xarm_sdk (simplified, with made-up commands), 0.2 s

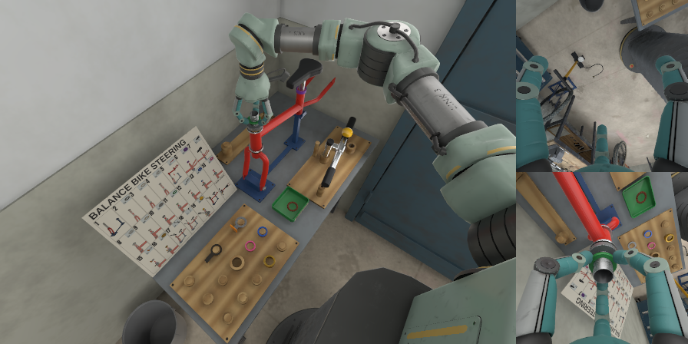R 590 -404 352, 0 1 -100, -43 90 0, 32, tips 0 -23 146, 21 13 146, -21 13 146. L 408 349 594, 0 0 -100, 0 -100 0, 142, tips 0 82 147, 71 -41 147, -71 -41 147. Base. Camera 246 47 897, 34 -45 -82, -82 -57 -3
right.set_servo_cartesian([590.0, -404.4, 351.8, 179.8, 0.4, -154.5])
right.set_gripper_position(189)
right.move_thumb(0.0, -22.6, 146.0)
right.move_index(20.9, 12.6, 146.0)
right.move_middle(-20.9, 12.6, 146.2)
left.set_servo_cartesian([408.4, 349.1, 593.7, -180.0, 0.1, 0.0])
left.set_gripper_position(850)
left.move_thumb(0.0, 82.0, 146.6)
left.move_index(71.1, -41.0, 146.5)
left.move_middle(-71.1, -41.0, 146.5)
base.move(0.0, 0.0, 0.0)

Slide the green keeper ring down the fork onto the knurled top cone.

right.set_servo_cartesian([590.2, -404.1, 344.8, 179.8, 0.3, -154.5])
right.set_gripper_position(100)
right.move_thumb(0.0, -6.0, 138.3)
right.move_index(-0.8, 0.2, 134.1)
right.move_middle(1.0, -0.6, 134.2)
left.set_servo_cartesian([408.5, 349.1, 593.7, -179.9, 0.1, 0.0])
base.move(-0.1, -0.1, 0.0)
